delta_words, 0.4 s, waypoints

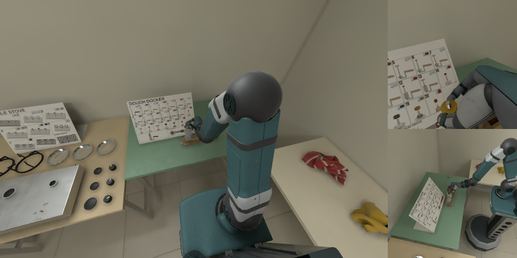R -37 591 533, -68 64 36, 46 0 89, 14, tips 15 25 124, 16 64 125, 6 45 63. Base. Head -10 50. Camera 778, 0 77 64, 100 0 0

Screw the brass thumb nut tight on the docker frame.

R left 3 up 1 away 1 tipnear 8 ccw 22 tipright 29 open 9t499494500i499506500m500500500 B500500500
